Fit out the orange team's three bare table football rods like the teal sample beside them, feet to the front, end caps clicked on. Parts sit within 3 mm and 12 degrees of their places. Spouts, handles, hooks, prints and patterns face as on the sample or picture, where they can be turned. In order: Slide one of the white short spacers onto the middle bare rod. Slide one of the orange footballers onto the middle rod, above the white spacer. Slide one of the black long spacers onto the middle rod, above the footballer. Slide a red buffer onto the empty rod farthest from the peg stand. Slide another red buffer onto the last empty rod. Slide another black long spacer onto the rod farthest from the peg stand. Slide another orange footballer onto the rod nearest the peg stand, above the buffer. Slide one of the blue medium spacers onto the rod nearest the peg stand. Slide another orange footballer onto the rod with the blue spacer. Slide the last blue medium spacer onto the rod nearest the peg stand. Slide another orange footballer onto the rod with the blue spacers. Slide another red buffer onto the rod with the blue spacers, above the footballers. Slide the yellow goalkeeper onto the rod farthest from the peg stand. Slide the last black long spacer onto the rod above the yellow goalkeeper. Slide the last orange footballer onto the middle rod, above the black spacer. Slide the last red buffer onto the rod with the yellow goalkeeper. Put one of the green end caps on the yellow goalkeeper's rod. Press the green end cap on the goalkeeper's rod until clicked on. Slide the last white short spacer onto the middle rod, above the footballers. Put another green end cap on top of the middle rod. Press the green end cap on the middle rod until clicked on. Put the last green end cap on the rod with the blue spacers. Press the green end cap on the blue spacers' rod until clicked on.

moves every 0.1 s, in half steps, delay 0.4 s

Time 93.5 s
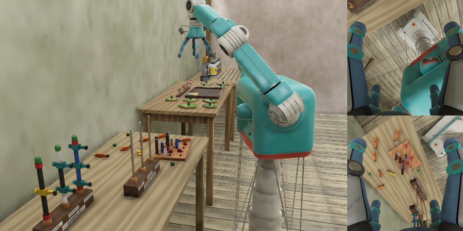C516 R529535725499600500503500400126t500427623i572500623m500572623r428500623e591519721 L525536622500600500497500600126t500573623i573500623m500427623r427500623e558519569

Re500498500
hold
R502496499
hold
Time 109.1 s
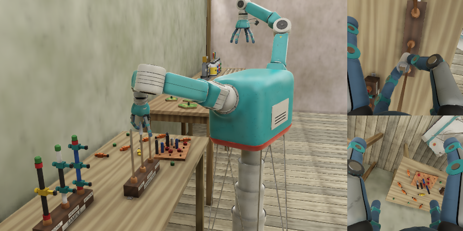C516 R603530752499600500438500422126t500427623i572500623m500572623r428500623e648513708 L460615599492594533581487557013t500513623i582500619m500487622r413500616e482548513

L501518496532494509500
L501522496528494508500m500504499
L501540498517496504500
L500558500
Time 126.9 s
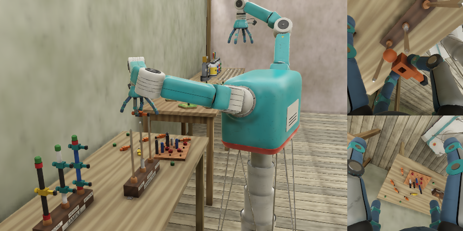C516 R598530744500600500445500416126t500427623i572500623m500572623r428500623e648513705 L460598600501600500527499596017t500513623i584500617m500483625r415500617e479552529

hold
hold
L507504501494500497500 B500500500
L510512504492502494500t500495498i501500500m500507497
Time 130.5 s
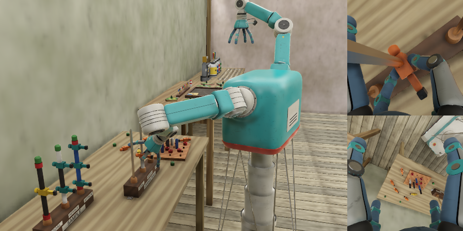C516 R599530743499600500445500416126t500427623i572500623m500572623r428500623e648513705 L462651600443574535526476593017t500514624i583500618m500484624r417500618e482581515

Lr501500501 E546500
Lr497500498 E572500
E583500
E571500
hold
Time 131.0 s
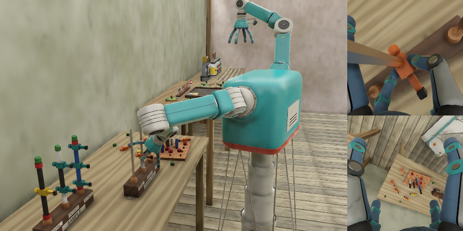C516 R599530743499600500445500416126t500427623i572500623m500572623r428500623e648513705 L462651600443574535526476593017t500514623i583500618m500484624r415500618e482581515

hold
hold
hold
hold
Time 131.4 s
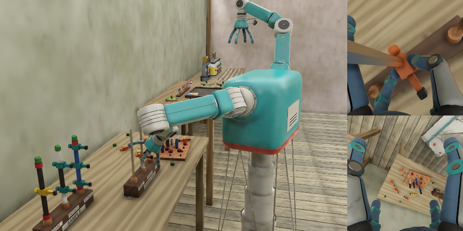C516 R599530743499600500445500416126t500427623i572500623m500572623r428500623e648513705 L462651600443574535526476593017t500514623i583500618m500484624r412500616e482581515

hold
hold
L502498499t500496498m500505498
Lt500499500m500501500
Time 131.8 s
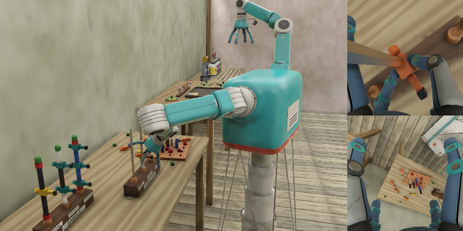C516 R599530743499600500445500416126t500427623i572500623m500572623r428500623e648513705 L462651600443574535526476593017t500514623i583500618m500484624r412500616e482581515

L502496499t500501500m500499500
L502490499t500502500m500497500
L500470500t500503499m500496499
L500444500t500506499i502500499m500494499r498500499
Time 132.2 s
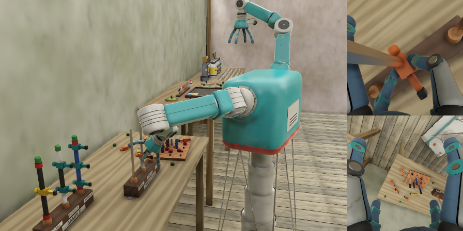C516 R599530743499600500445500416126t500427623i572500623m500572623r428500623e648513705 L462651600443574535526476593018t500514623i583500618m500483624r412500616e482581515

L500418500t500506500i507500495r495500496
L500400500497500499500t500505500i510500494r496500497
L500390500495502493500i509500494m500499499
L498392501490504487500i506500496r497500497e512426491
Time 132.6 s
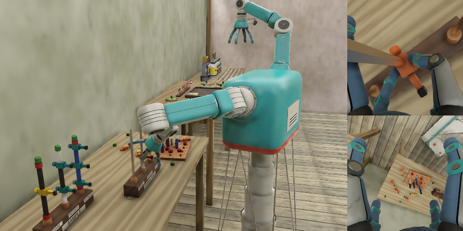C516 R599530743499600500445500416126t500427623i572500623m500572623r428500623e648513705 L462647600443574536526475593024t500517623i583500617m500480624r412500615e482578514

L496402501486506480500i503500497r496500497e510432503
L496416501481506473500e504448511
L498432501479506469500i502500498e499462520
L499440503479506469500i502500498r497500497e494470528
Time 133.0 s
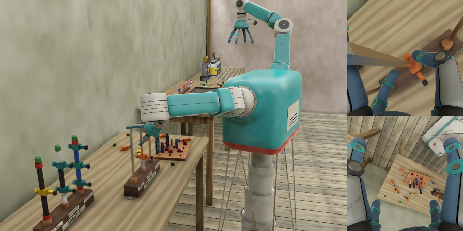C516 R599530743499600500445500416126t500427623i572500623m500572623r428500623e648513705 L462626600446577534527477594033t500523623i594500611m500476623r409500613e484564511

L500434506480506471500i502500498r497500497e492470533
L504428516482508475500i502500498r497500497
L513444549486512482500i502500498
L522468582491514488500i502500498
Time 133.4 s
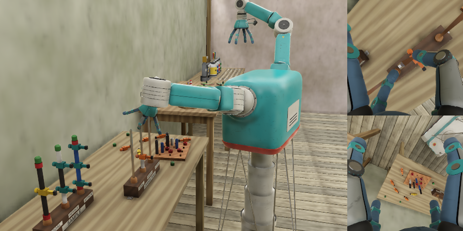C516 R599530743499600500445500416126t500427623i572500623m500572623r428500623e649513705 L461610600464590525527485595034t500523623i593500611m500476623r407500611e484554515

L527486601493512492500
L528494603495512493500i504500496
L529502600496512495500
L528510599496512495500
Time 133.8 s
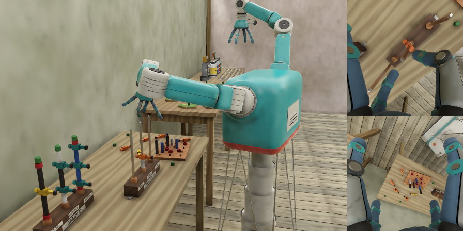C516 R599530743499600500445500416126t500427623i572500623m500572623r428500623e649513705 L464597607480597516533491594034t500523623i592500612m500476623r407500612e480550529

L527526595493512494500
L525544591493514494500
L520562578493514494500
L518574566496512495500
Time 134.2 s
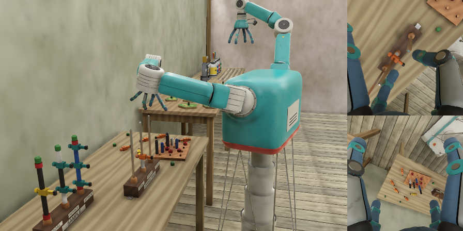C516 R599530743499600500445500416126t500427623i572500623m500572623r428500623e649513705 L470597629486598513541494591034t500523623i592500612m500476623r407500612e477551552

L516584556496512495500
L516588552494512496500
L513590549494512496500
L515590550494512496500
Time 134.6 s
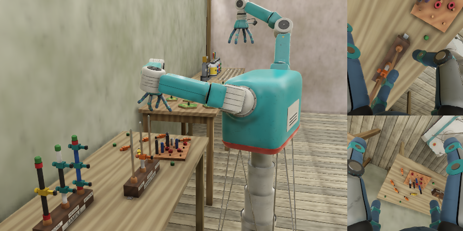C516 R599530743499600500445500416126t500427623i572500623m500572623r428500623e649513705 L474608647492599509549496587034t500523623i592500612m500476623r407500612e479559571

L515590550494510496500
L515588548494510496500
L512574541497510497500
L510556530497508497500
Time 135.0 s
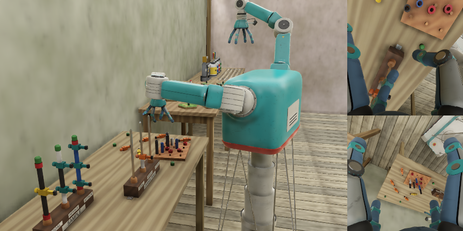C516 R599530743499600500445500416126t500427623i572500623m500572623r428500623e649513705 L477628659497600505557498582034t500523623i592500612m500476623r407500612e484570585

L505530517
hold
hold
hold
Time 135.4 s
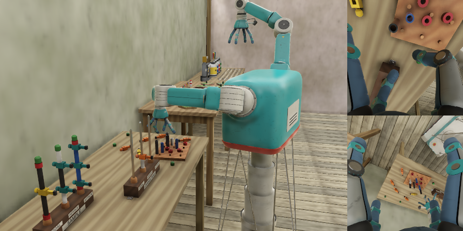C516 R599530743499600500445500416126t500427623i572500623m500572623r428500623e649513705 L480645668500600501563500578034t500523623i592500612m500476623r407500612e493581598

hold
hold
hold
L502496499
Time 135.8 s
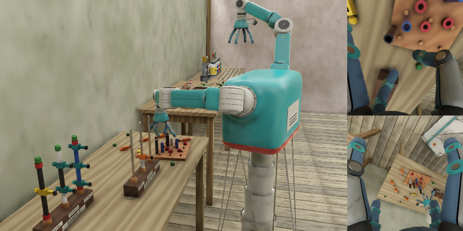C516 R599530743499600500445500416126t500427623i572500623m500572623r428500623e649513705 L481648670500600500563500578034t500523623i592500612m500476623r407500612e494582599

hold
hold
L500496500 B502500495
B506500481
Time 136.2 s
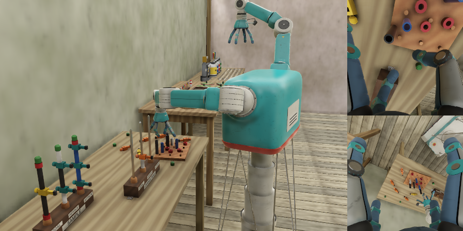C516 R599530743499600500445500416126t500427623i572500623m500572623r428500623e649513705 L480648670500600500563500578034t500523623i592500612m500476623r407500612e494582599

R502498499 B512499463
R504498500 L505498502 B517498448
B518497445
B516496452
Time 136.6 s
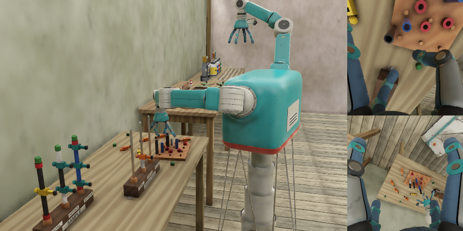C516 R599530743499600500445500417126t500427623i572500623m500572623r428500623e649513704 L480648671500600500564500577034t500523623i592500612m500476623r407500612e493582602

L499496498 B512494469
B507492491
R499498498 L498498497
hold
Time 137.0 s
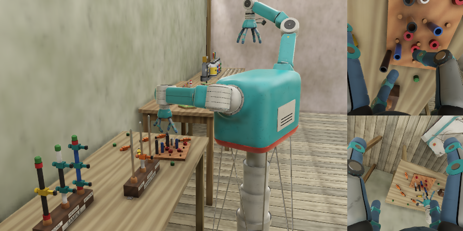C516 R616530745499600500432500427126t500427623i572500623m500572623r428500623e660513698 L487648692500600500575500566034t500523623i592500612m500476623r407500612e488582623

hold
hold
hold
hold
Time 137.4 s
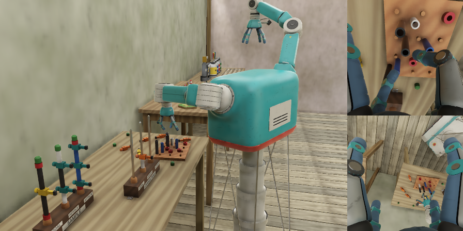C516 R618530746500600500430500429126t500427623i572500623m500572623r428500623e659513698 L487648697501600500577500564034t500523623i592500612m500476623r407500612e487582624

hold
hold
L504536502t500499500m500501500 B500500501
L503572505t500496499i502500498m500506498r498500498
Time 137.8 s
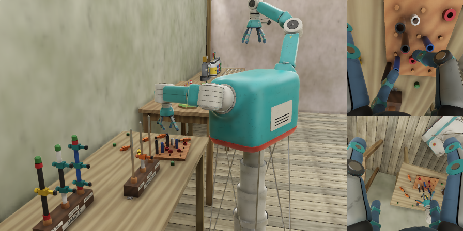C516 R618530745499600500430500428126t500427623i572500623m500572623r428500623e659513698 L488648696500600500577500564034t500523623i592500612m500476623r407500612e487582624

L506568501t500499500i504500496m500501500r497500497
R498498501 L497542499t500496498i503500498m500506498r498500498
L497520499t500499500i505500496m500500501r496500496
Lt500497499i502500498m500504499r498500498
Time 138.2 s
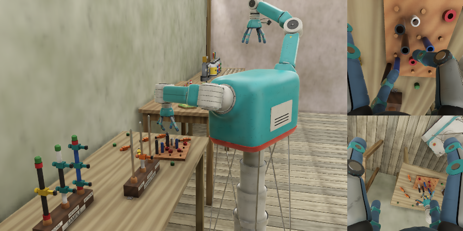C516 R619530745500600500430500429126t500427623i572500623m500572623r428500623e660513697 L489654696501600500577500564032t500523623i592500612m500477623r407500612e491586625

Lt500503501i502500498m500497501r496500496
Lt500502501i502500498m500498501r497500497
Lt500498501m500501501r495500496
Lm500503501
